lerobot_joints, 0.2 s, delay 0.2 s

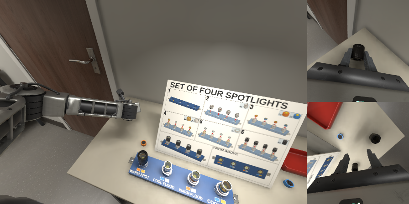R joints 85 98 -98 124 -97 78 -110, 290 -410 112, 0 0 -100, -68 -73 0, 54. L joints 67 44 -102 97 17 -76 110, 542 287 32, 64 42 -64, 54 -84 0, 35. Torso joints 429. Base. Camera 121 23 509, 71 20 -67, 27 -96 0
{"right_j1.pos": 84.6, "right_j2.pos": 97.8, "right_j3.pos": -98.3, "right_j4.pos": 124.0, "right_j5.pos": -97.2, "right_j6.pos": 78.2, "right_j7.pos": -110.2, "right_grip.pos": 49, "left_j1.pos": 67.4, "left_j2.pos": 43.7, "left_j3.pos": -101.5, "left_j4.pos": 96.6, "left_j5.pos": 17.1, "left_j6.pos": -76.3, "left_j7.pos": 110.1, "left_grip.pos": 32, "t1.pos": 429.0, "forward.pos": 0.0, "left.pos": 0.0, "turn_left.pos": 0.0}

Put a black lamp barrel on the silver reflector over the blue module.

{"right_j1.pos": 84.6, "right_j2.pos": 97.8, "right_j3.pos": -98.2, "right_j4.pos": 124.0, "right_j5.pos": -97.1, "right_j6.pos": 78.3, "right_j7.pos": -110.2, "right_grip.pos": 49, "left_j1.pos": 72.1, "left_j2.pos": 47.4, "left_j3.pos": -97.3, "left_j4.pos": 100.6, "left_j5.pos": 32.9, "left_j6.pos": -76.1, "left_j7.pos": 100.9, "left_grip.pos": 23, "t1.pos": 428.6, "forward.pos": 0.1, "left.pos": -0.1, "turn_left.pos": 0.0}
